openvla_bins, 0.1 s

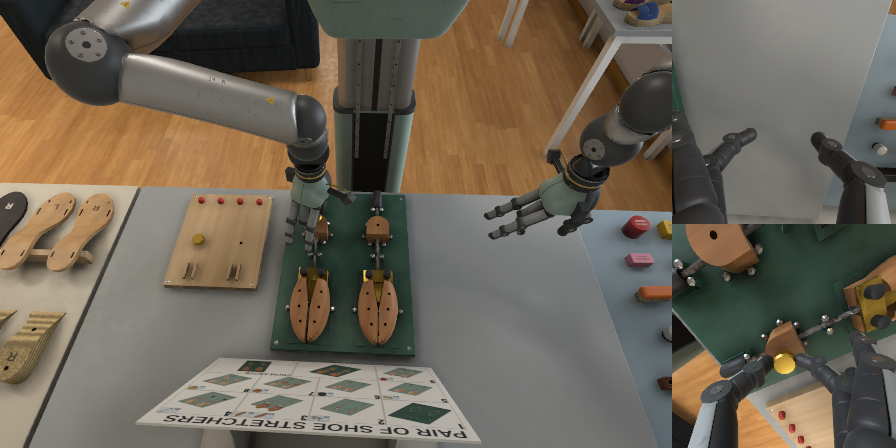R -45 -17 870, 2 57 82, -44 75 -50, 22, tips 0 -20 145, 23 79 145, 0 19 146, -23 80 144. L 405 10 756, 2 57 82, 100 2 -4, 62, tips 0 41 145, 23 -102 129, 0 -39 146, -23 -102 129. Base. Camera 775, -2 -57 -82

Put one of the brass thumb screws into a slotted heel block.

128 129 130 128 128 128 15 128 128 128 128 128 128 128 128 128 128 128 128 128 128 128 128 128 128 127 128 128 128 128 128 128 128 128 128 128 128 128 128 128 128
